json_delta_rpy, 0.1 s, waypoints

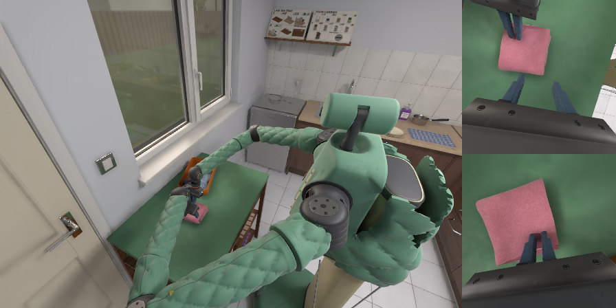R 740 49 830, 0 33 -94, 100 -1 0, 12. L 655 160 917, 0 -33 -94, -100 0 0, 56. Base. Camera 178 721 1824, 34 -74 -58, -90 -43 2

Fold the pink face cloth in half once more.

{"right": {"position": {"x": -3.4, "y": -1.8, "z": -2.0}, "rotation": {"roll": -0.4, "pitch": 0.0, "yaw": 0.0}, "grip": 0.13}, "left": {"position": {"x": 0.5, "y": -0.1, "z": -0.1}, "rotation": {"roll": 0.3, "pitch": 0.2, "yaw": 0.6}}}
